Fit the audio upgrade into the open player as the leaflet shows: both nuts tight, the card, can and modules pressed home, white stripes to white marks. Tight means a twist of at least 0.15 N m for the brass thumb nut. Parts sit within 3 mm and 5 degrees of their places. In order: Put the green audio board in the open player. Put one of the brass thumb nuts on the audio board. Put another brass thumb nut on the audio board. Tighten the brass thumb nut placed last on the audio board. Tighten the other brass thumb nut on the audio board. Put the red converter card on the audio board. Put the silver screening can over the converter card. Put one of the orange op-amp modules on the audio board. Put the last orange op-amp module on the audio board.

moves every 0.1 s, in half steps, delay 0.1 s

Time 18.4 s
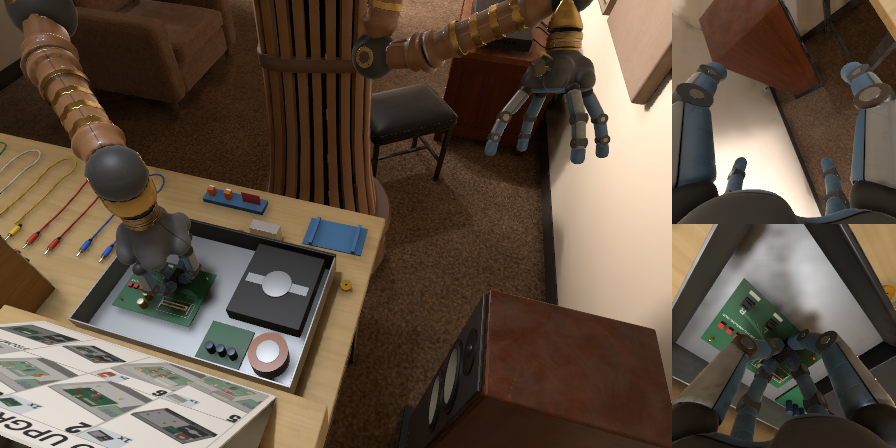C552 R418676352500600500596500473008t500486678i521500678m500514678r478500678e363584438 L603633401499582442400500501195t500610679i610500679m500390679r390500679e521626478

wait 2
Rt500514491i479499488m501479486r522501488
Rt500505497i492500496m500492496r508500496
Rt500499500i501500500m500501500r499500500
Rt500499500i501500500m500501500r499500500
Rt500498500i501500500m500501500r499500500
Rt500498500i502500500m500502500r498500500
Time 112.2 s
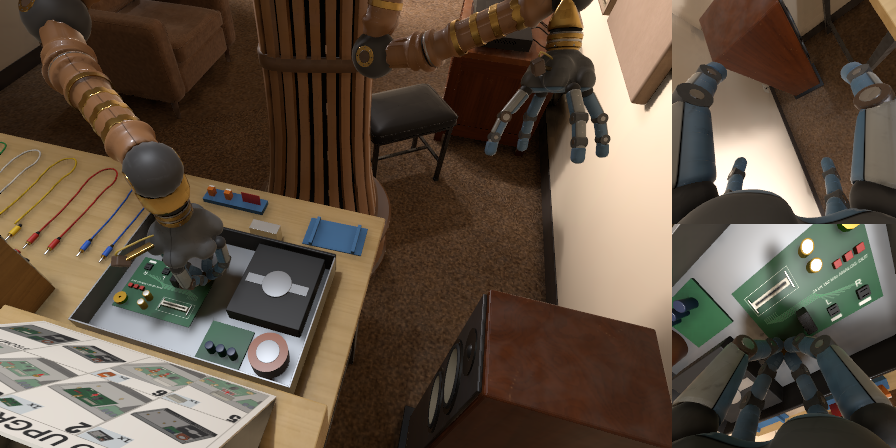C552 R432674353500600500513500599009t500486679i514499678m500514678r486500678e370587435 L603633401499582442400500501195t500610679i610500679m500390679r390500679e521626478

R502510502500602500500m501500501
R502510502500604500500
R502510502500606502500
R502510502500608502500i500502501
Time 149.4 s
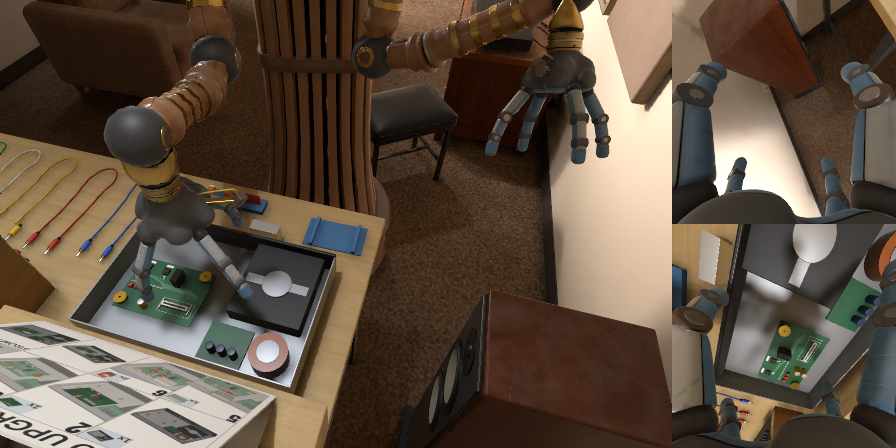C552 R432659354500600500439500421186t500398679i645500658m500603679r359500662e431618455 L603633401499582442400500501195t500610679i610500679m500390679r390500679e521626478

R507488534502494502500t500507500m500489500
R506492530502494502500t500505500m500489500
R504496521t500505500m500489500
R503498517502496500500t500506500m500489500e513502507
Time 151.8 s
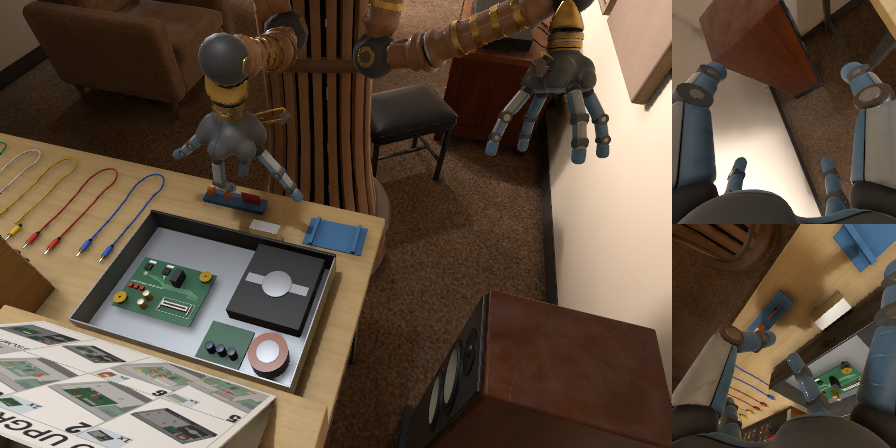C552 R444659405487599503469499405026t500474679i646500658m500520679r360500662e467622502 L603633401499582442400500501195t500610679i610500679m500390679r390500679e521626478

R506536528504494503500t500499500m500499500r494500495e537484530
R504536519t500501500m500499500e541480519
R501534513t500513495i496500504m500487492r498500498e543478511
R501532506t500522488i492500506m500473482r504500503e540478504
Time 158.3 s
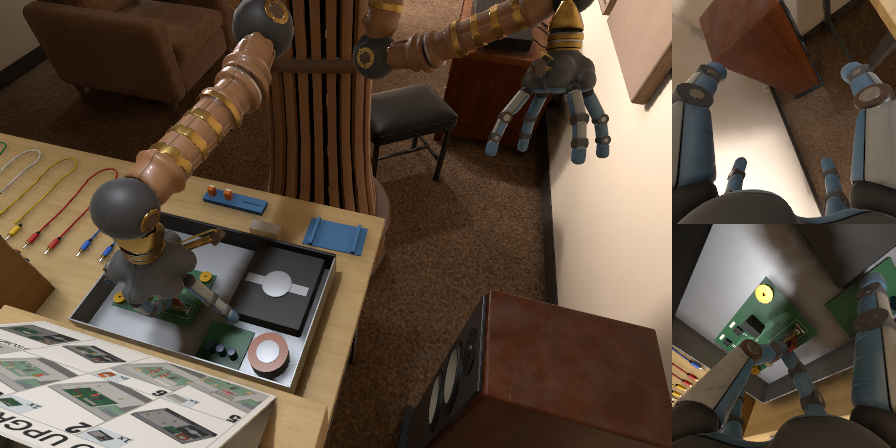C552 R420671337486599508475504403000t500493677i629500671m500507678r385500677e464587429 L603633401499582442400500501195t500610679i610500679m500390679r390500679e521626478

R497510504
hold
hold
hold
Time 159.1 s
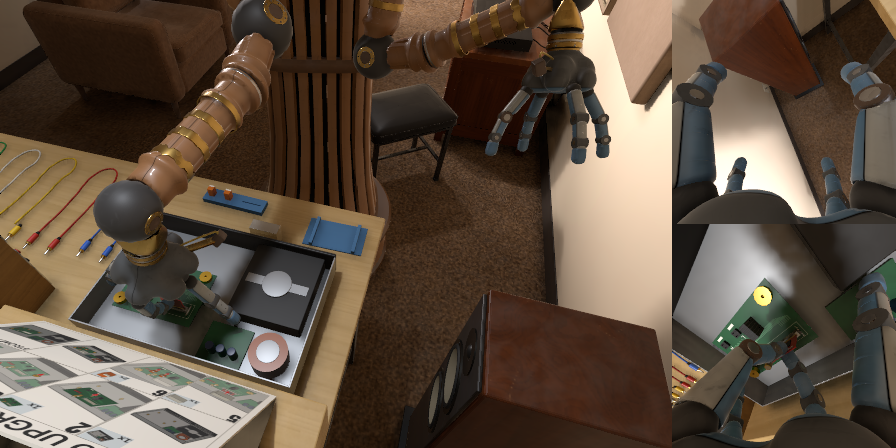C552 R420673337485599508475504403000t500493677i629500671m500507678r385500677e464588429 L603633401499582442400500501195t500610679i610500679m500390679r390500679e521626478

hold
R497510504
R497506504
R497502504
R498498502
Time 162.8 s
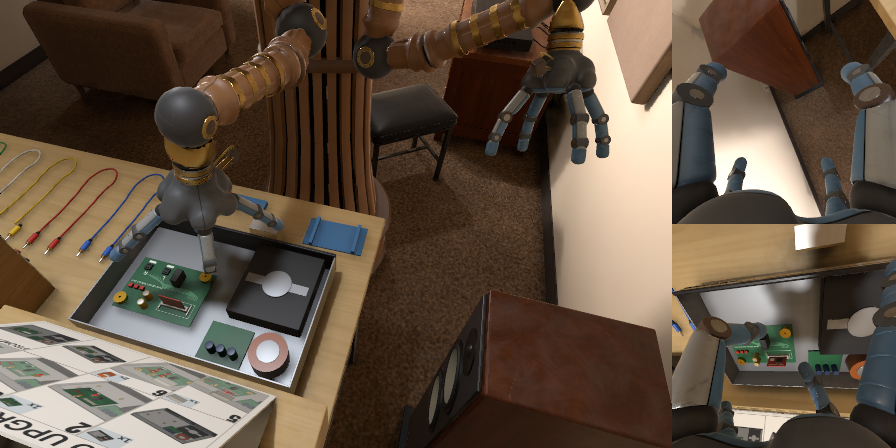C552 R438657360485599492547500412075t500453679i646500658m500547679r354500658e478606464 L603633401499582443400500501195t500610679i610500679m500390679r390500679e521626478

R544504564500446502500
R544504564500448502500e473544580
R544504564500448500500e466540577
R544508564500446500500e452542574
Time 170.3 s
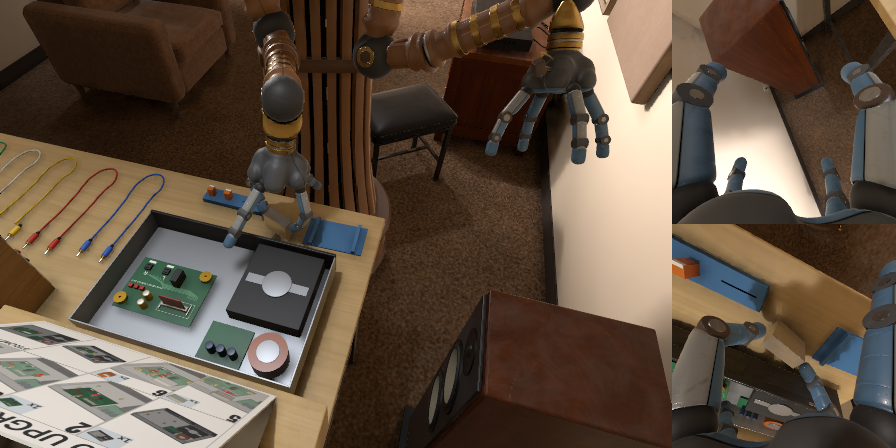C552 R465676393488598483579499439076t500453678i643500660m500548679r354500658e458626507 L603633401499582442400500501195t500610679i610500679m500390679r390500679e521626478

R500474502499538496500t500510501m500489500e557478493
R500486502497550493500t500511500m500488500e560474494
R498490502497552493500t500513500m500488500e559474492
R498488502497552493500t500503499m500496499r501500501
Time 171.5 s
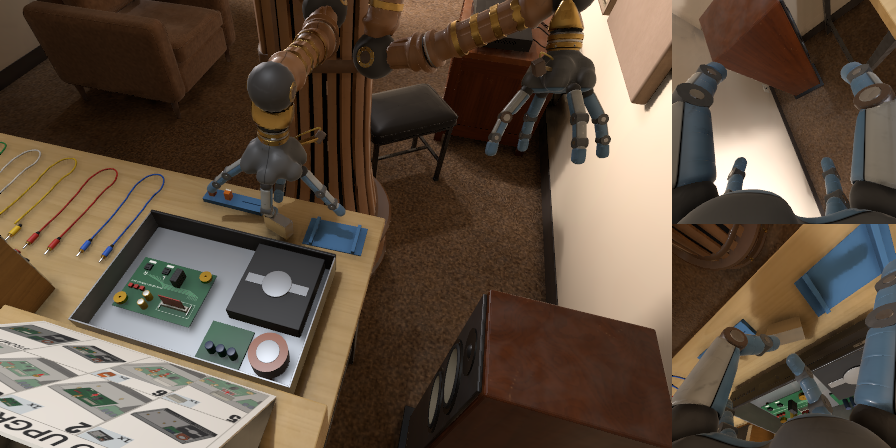C552 R465668393493600496474494404031t500474678i644500659m500524677r355500658e492607498 L603633401499582442400500501195t500610679i610500679m500390679r390500679e521626478

R496504501502550490500i503500497r499500499e503494476
R498514502504544491500e493502482
R498524502504532493500m500501500e488506487
R498522502501520494500e489508494
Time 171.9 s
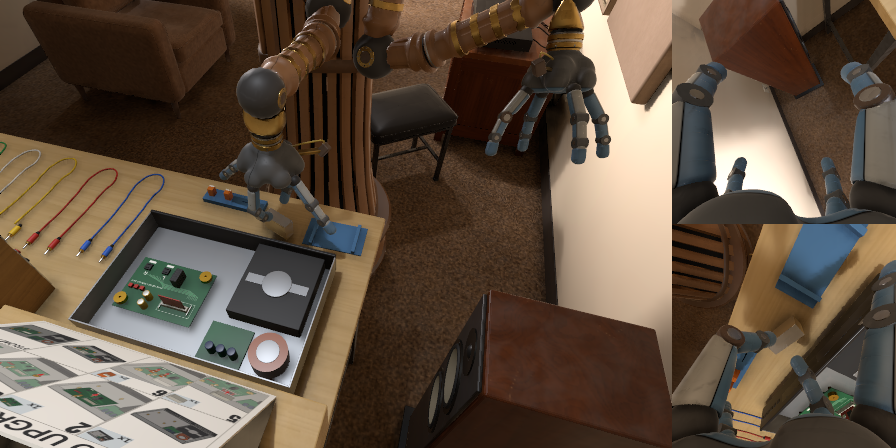C552 R465671393499600500444499417037t500471679i644500660m500528679r354500657e492606494 L603633401499582442400500501195t500610679i610500679m500390679r390500679e521626478

Re492506498
hold
hold
hold
R498510500
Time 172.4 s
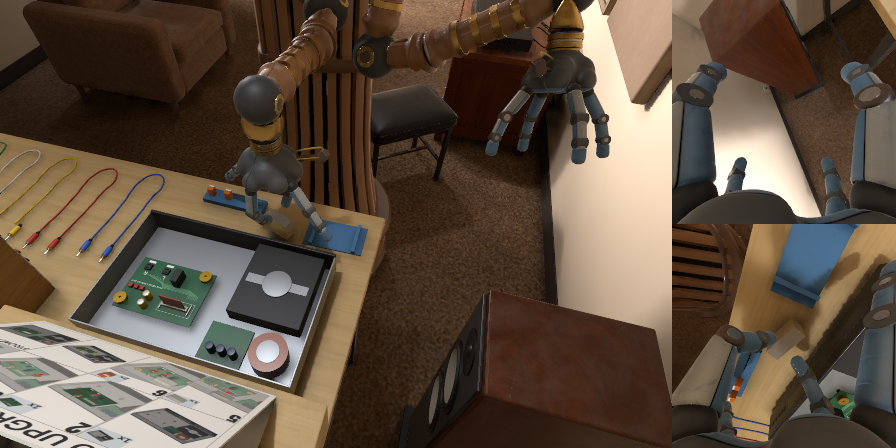C552 R465672393500600500441500419038t500471679i644500660m500529679r354500657e491607494 L604633401499582442400500501195t500610679i610500679m500390679r390500679e521626478

R498520500
R498522500
R500522500
R500520502
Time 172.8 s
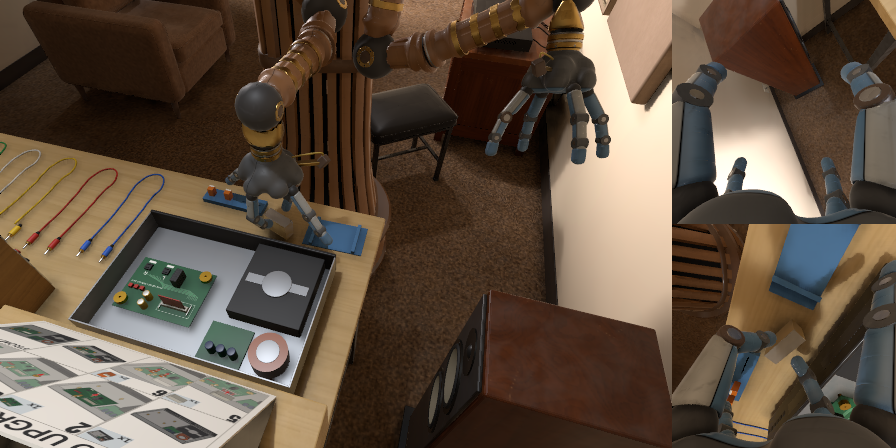C552 R465676392500600500441500419038t500471679i644500660m500529679r354500657e490608494 L603633401499582442400500501195t500610679i610500679m500390679r390500679e521626478

R498514502
R498508502
hold
hold
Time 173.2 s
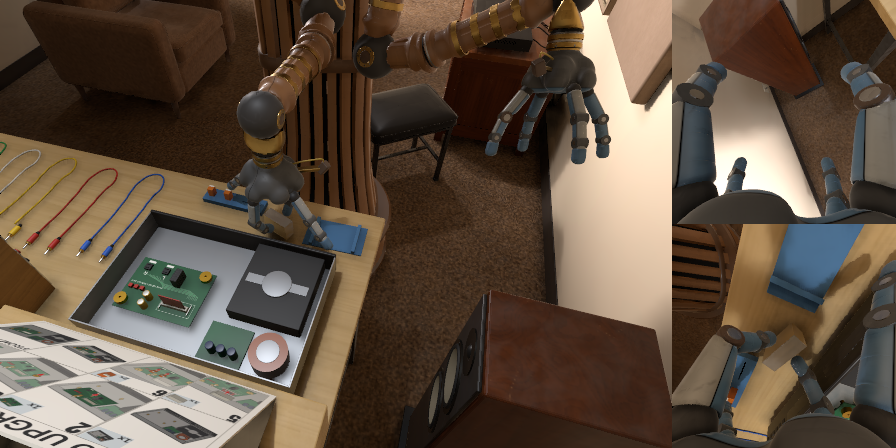C552 R465679392500600500441500419038t500471679i644500660m500529679r354500657e489608494 L603633401499582442400500501195t500610679i610500679m500390679r390500679e521626478

hold
Rt500504500i502500498m500495500
hold
Rt500504500m500495500
Rt500504500m500495500
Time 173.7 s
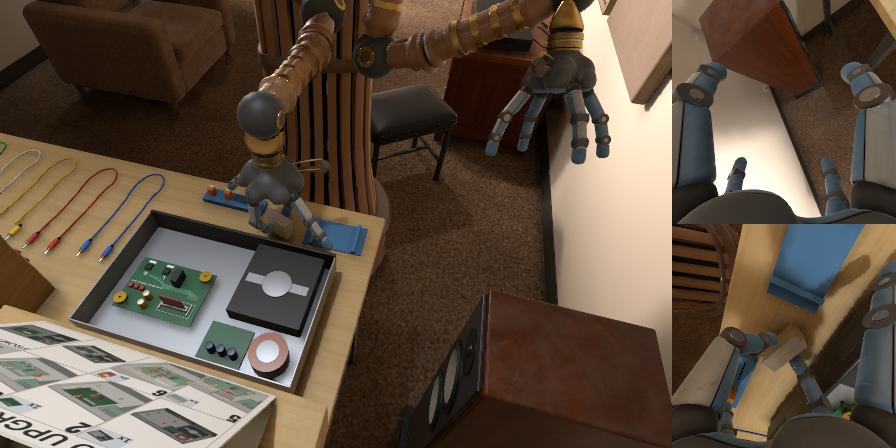C552 R465679392500600500441500419030t500475679i643500661m500524679r354500657e489608494 L603633401499582442400500501195t500610679i610500679m500390679r390500679e521626478

Rt500504500m500495500
Rt500504500m500495500
Rt500502500m500499499
Rt500510495i502500498m500484491r503500503
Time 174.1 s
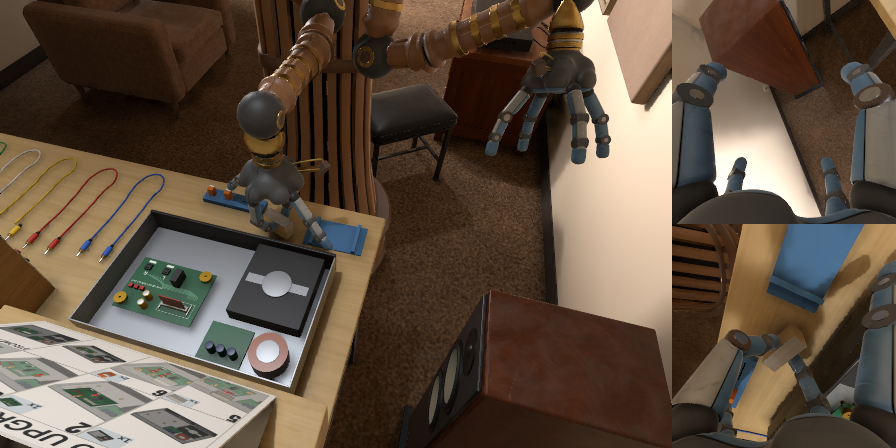C552 R465679392500600500441500419023t500478679i642500661m500521680r354500657e489608494 L603633401499582442400500501195t500610679i610500679m500390679r390500679e521626478

Rt500520487i498500501m500469479r506500505
Rt500528481i495500504m500460470r508500506
R500496502i493500505r508500506
R500490502i495500504r508500506
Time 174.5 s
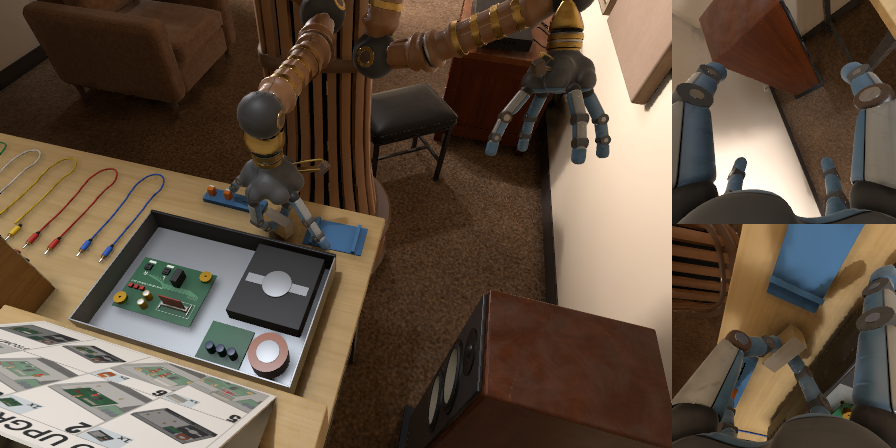C552 R465679392500600500441500419019t500481678i634500668m500519678r362500664e489608494 L603633401499582442400500501195t500610679i610500679m500390679r390500679e521626478

R498474502i497500502r508500505
R497452504r508500505
R494430499500498500500i500499500r508500505
R490412490500496500500i501500499r508500504e506492473
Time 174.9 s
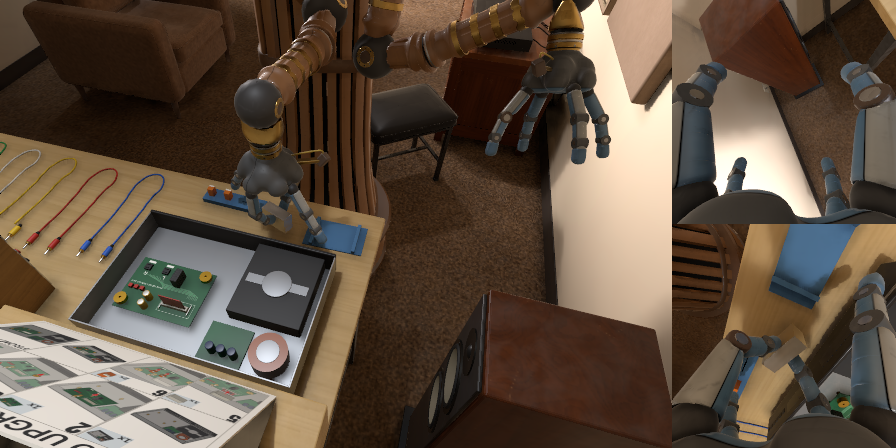C552 R465669392500600499442500419019t500481678i627500672m500519678r372500670e491607493 L603633401499582442400500501195t500610679i610500679m500390679r390500679e521626478

R475416474500494500500r508500504e494494452
R457436452502488500500r507500504e499482424
R441460432502486500500e495476405
R432482423500486500500r504500503e480482402
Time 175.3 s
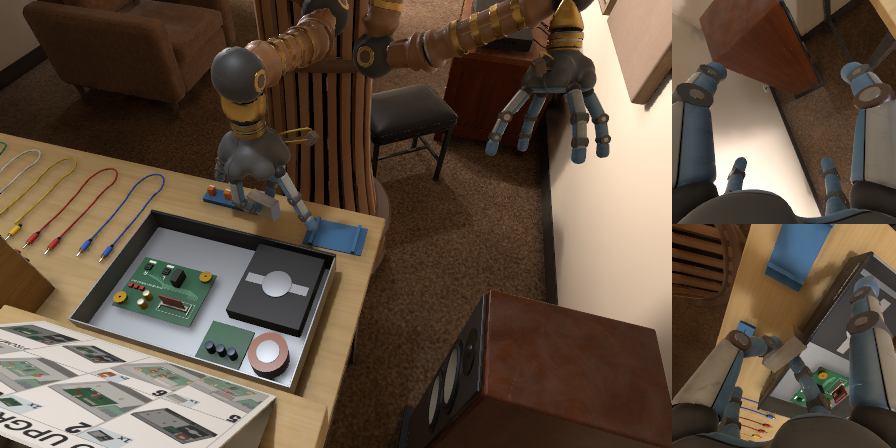C552 R457655382500600500448500414019t500481678i624500674m500519678r380500675e490604479 L603633401499582442400500501195t500610679i610500679m500390679r390500679e521626478

R430494422498486500500r504500502e468486408
R430498422498486500500
R430498422498486500500
R431498420496486499500
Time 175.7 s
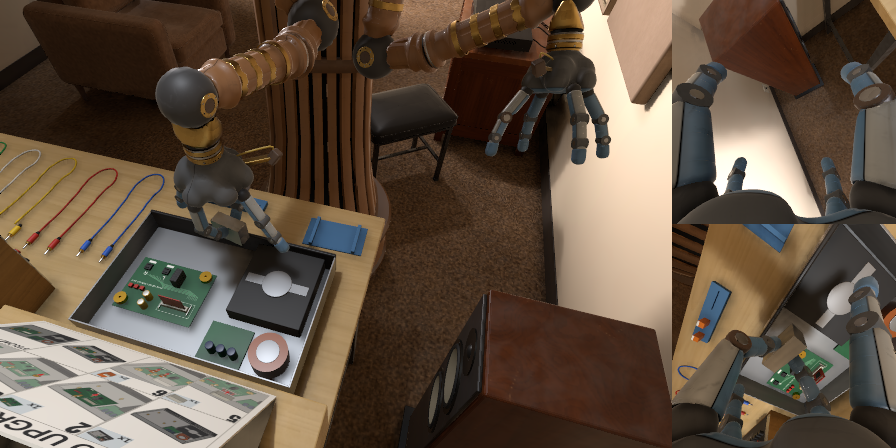C552 R442655364500600501458501409019t500481678i624500674m500519678r384500677e482600459 L603633401499582442400500501195t500610679i610500679m500390679r390500679e521626478

R433500421496486499500
R432500423498486502500e454470417
R434502425496486501500e451466420
R437506428496488499500
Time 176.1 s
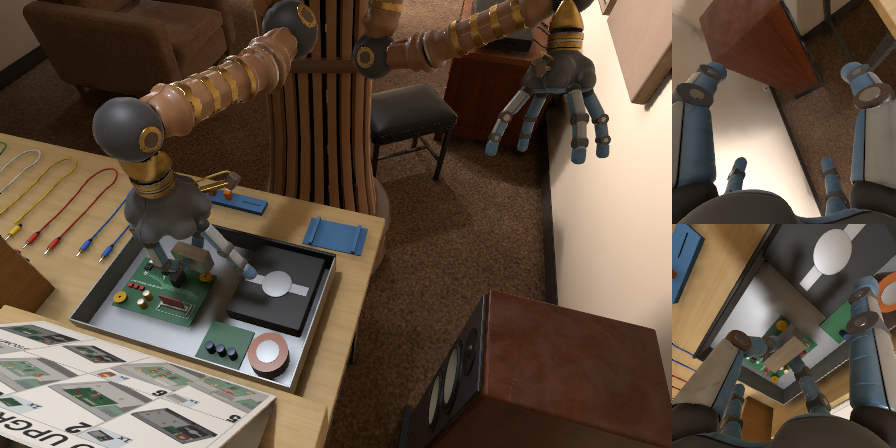C552 R428655347500600501468501405019t500481678i624500674m500519678r385500677e472594440 L603633401499582442400500501195t500610679i610500679m500390679r390500679e521626478

R449514442496490499500
R465524462496494501500
R482530480496496501500
R495528495
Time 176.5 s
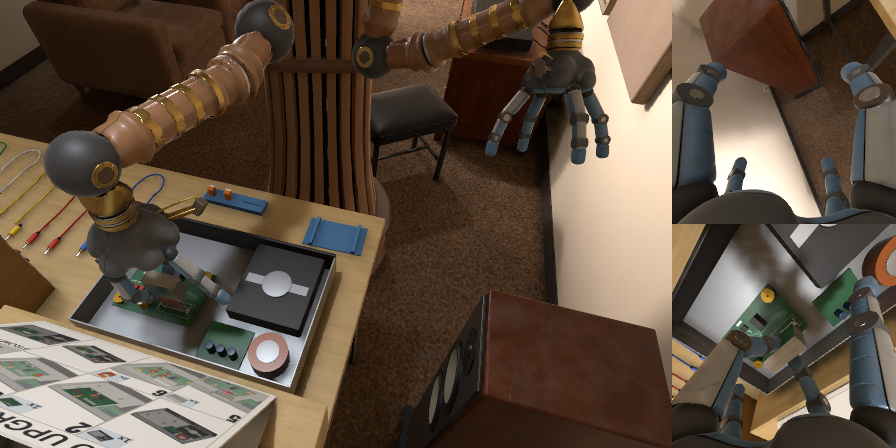C552 R420660337500600501473501404019t500481678i624500674m500519678r385500677e463591432 L603633401499582442400500501195t500610679i610500679m500390679r390500679e521626478

R500526502498500500500
R500524502
R500522502
R500518502
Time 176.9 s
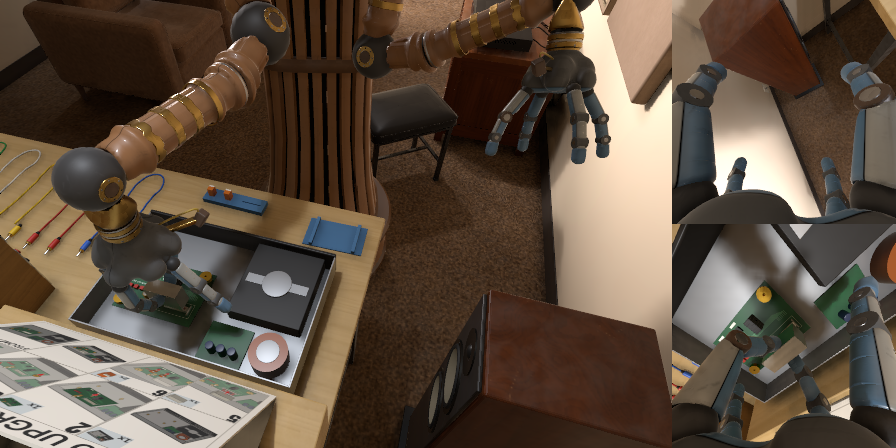C552 R420665337500600500473500404019t500481678i624500674m500519678r385500677e462592433 L603633401499582442400500501195t500610679i610500679m500390679r390500679e521626478

R500514502
R500510502
R498506502
R498502502
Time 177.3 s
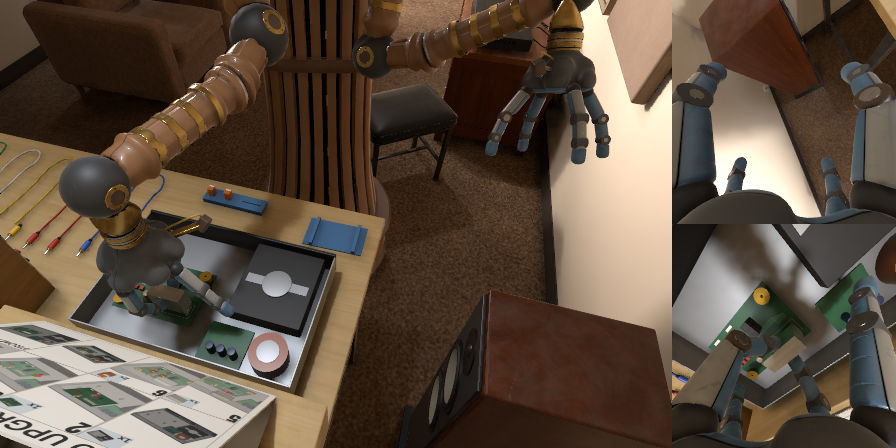C552 R420668337500600500473500404019t500481678i624500674m500519678r385500677e461593433 L603633401499582442400500501195t500610679i610500679m500390679r390500679e521626478

hold
hold
R499504504
R499510504
R499510504
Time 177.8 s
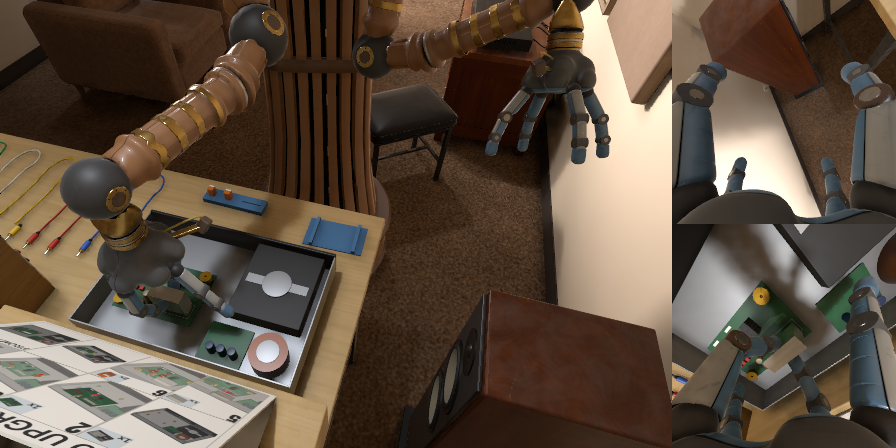C552 R420669337500600500473500404019t500481678i624500674m500519678r385500677e461593433 L603633401499582442400500501195t500610679i610500679m500390679r390500679e521626478

R499506504
R500506502
R500508502
R498504502500498502500
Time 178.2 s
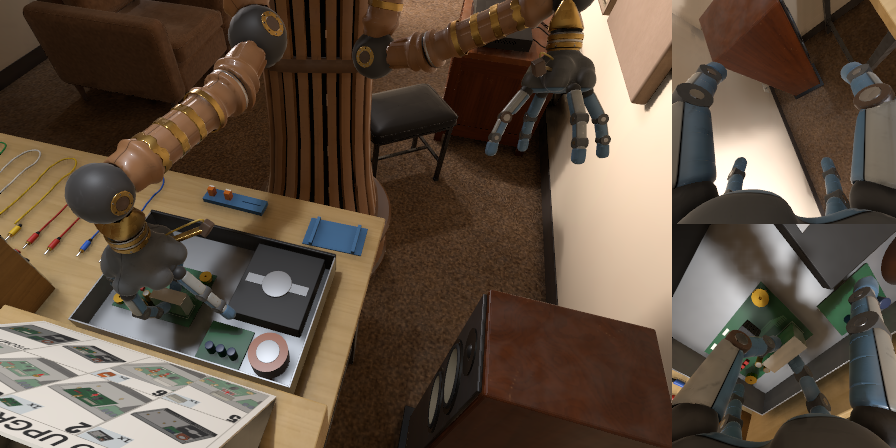C552 R420671337500600500473500404019t500481678i624500674m500519678r385500677e460594433 L603633401499582442400500501195t500610679i610500679m500390679r390500679e521626478

hold
R500500502500500500500
hold
hold
R497504504
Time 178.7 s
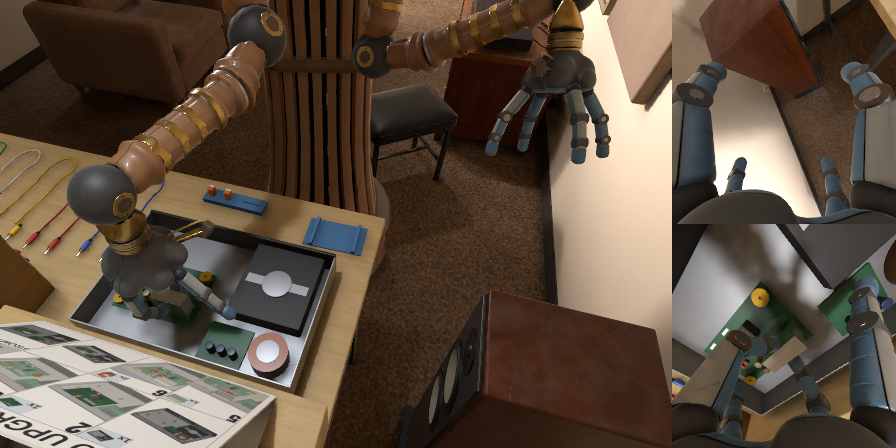C552 R420671337500600500473500404019t500481677i624500674m500519678r385500677e460594433 L603633401499582442400500501195t500610679i610500679m500390679r390500679e521626478

R497508504
R500512502
R500516502
R497520504
R497522504
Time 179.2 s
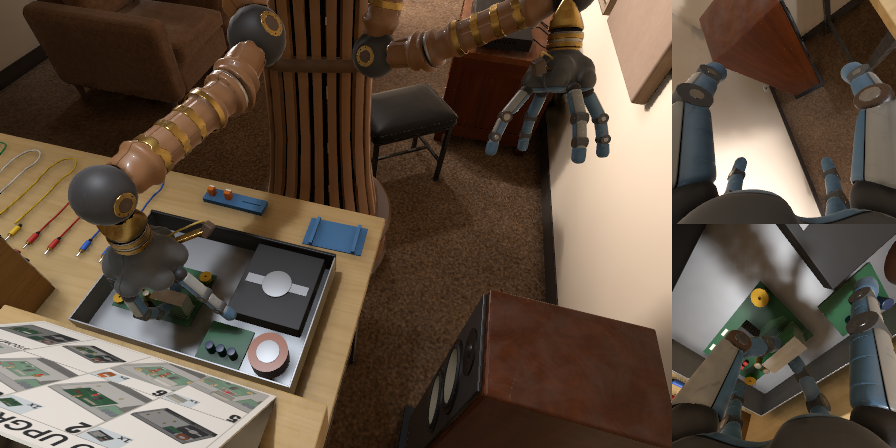C552 R420672337500600500473499404019t500481677i624500674m500519678r385500677e460594433 L604633401499582442400500501195t500610679i610500679m500390679r390500679e521626478

R497522504
R499520504
R499514504e501498496
R499506504
R499498504
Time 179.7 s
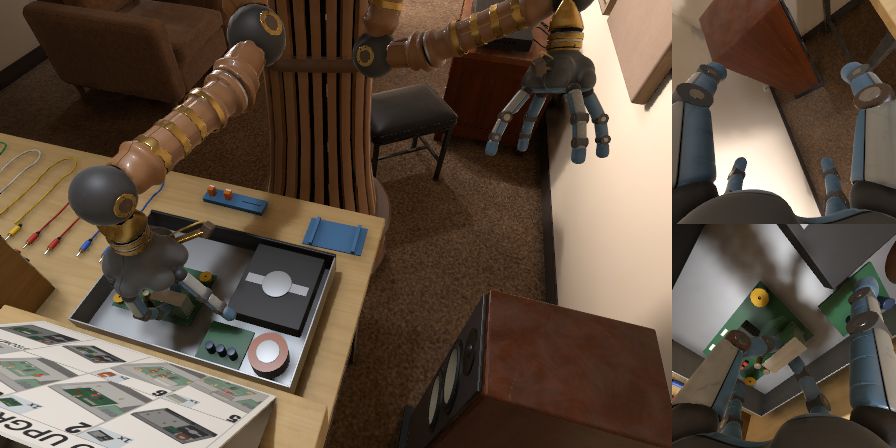C552 R420672337500600500473500404019t500481677i624500674m500519678r385500677e461593433 L603633401499582442400500501195t500610679i610500679m500390679r390500679e521626478

R499494504
R499492504
hold
hold
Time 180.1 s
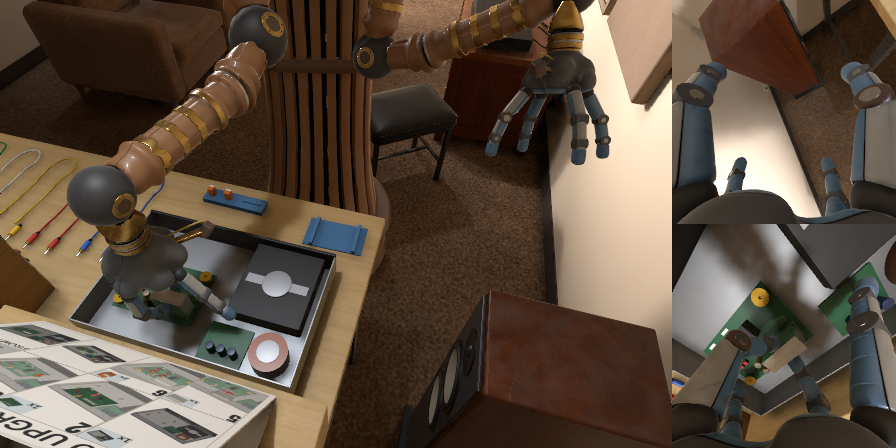C552 R420672337500600500473500404019t500481677i624500674m500519678r385500677e461594433 L603633401499582443400500501195t500610679i610500679m500390679r390500679e521626478

hold
R500496502
R500498502t500520488i504500498m500469480
Rt500507496i501500499m500489494
Rt500499500i499500500m500501500
Rt500499500i499500501m500501500
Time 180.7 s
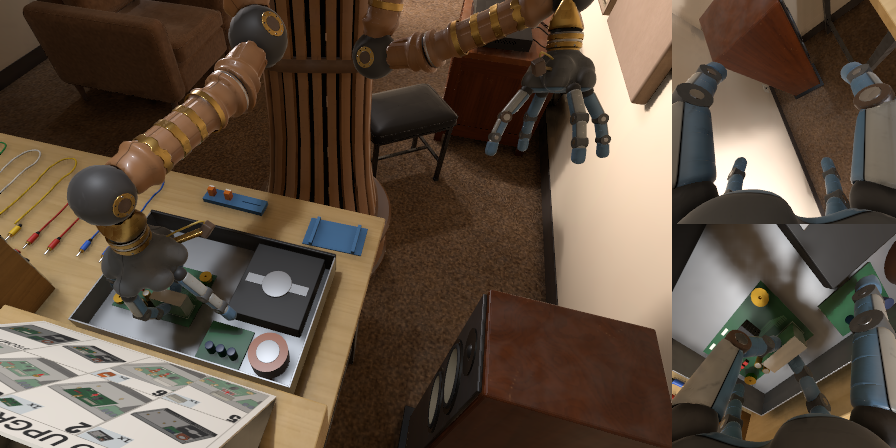C552 R420672337500600500473500404021t500480678i625500674m500520678r385500677e461594433 L603633401499582442400500501195t500610679i610500679m500390679r390500679e521626478

Rt500499500m500501500
Rt500498499m500501499
Rt500497499i502500499m500504499r496500498
Rt500497500
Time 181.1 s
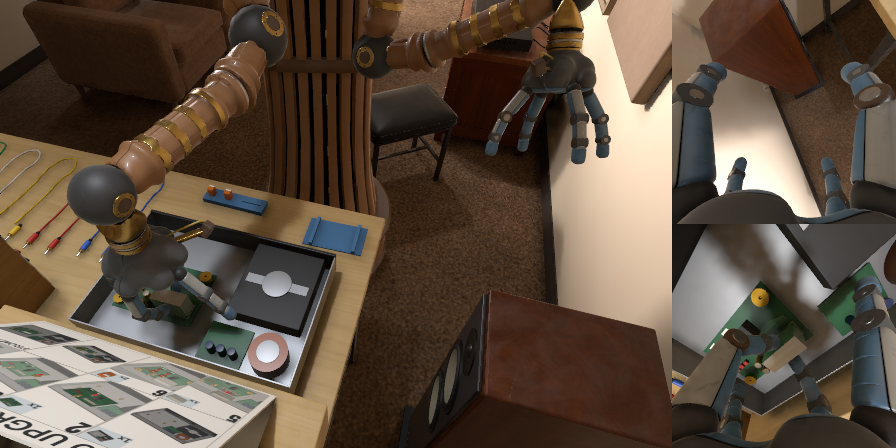C552 R420671337500600500473500404026t500477677i625500674m500523678r384500677e461594433 L603633401499582442400500501195t500610679i610500679m500390679r390500679e521626478

Rt500499500i504500497r494500497
Rt500499501i509500493m500501501r486500492
Rt500499501i507500495m500501501r483500490
Rt500498501i516500488r484500490
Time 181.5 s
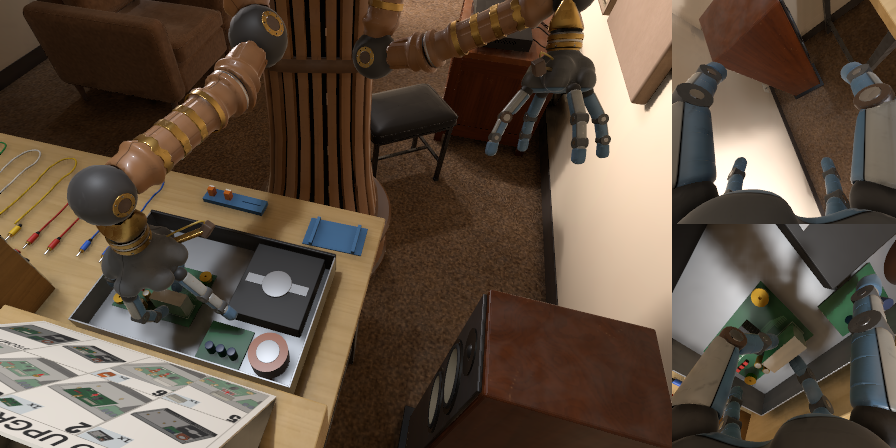C552 R420672337500600500473500404032t500475678i627500672m500526678r373500671e461594433 L603633401499582442400500501195t500610679i610500679m500390679r390500679e521626478

Ri513500490r488500492
R497494504i509500493r490500492
R497472504i505500496
R499446504t500502500i509500492m500498500r496500496
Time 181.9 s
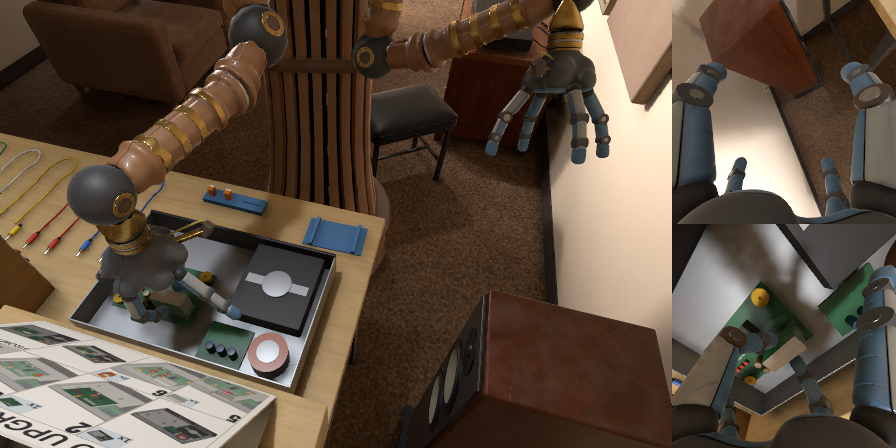C552 R420671337500600500473500404033t500473679i637500665m500526679r357500660e461593433 L603633401499582442400500501195t500610679i610500679m500390679r390500679e521626478

R501424513t500502499m500496498r498500498
R504416527t500511495i504500496m500483492r504500503e528488504
R509428555t500503501i505500495m500498501r499500500e538502524
R512450580t500507497i504500497m500490495r502500502
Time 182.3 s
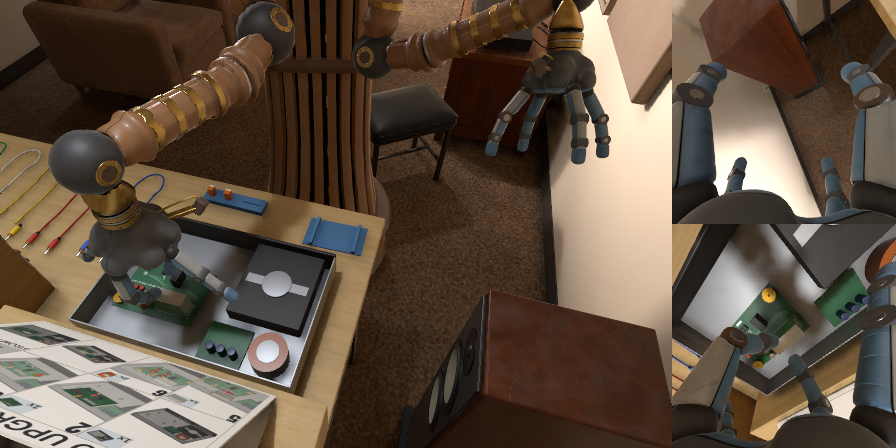C552 R421654341500600499473499404017t500480676i640500663m500517675r357500659e468593437 L603633401499582442400500501195t500610679i610500679m500390679r390500679e521626478

R514474597t500496503i507500494m500506504r498500498
R515492603t500497502i505500496e530538572
R515500603i503500497e550516566
R515502603i501500499e570490556
